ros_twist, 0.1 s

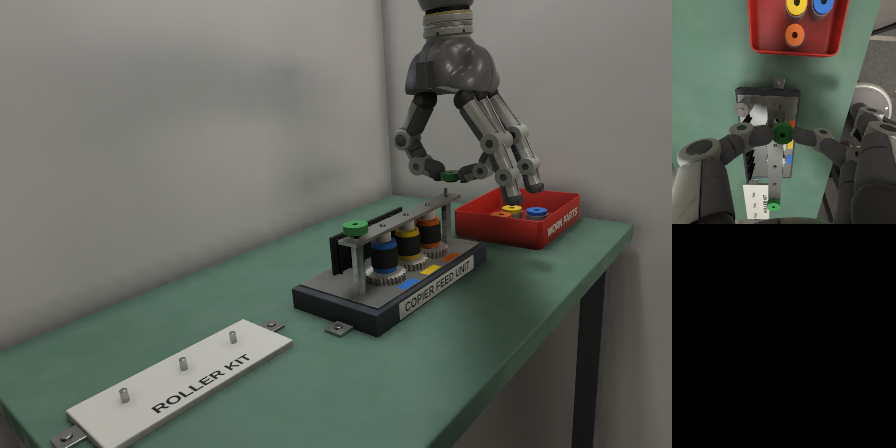R 630 -178 122, -1 0 -100, -98 -21 1, 21, tips 0 -25 157, 30 95 176, 0 20 160, -30 95 176. Camera 180 319 276, 79 -54 -30, -58 -81 -9

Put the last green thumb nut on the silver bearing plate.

twist: {linear: {x: 0.019, y: 0.009, z: -0.005}, angular: {x: 0.00, y: 0.00, z: 0.00}}
gripper: {position: 0.007}
thumb: {thumb_x: 0.000, thumb_y: 0.000, thumb_z: 0.000}
index: {index_x: 0.000, index_y: 0.000, index_z: 0.000}
middle: {middle_x: 0.000, middle_y: 0.000, middle_z: 0.000}
ring: {ring_x: 0.000, ring_y: 0.000, ring_z: 0.000}
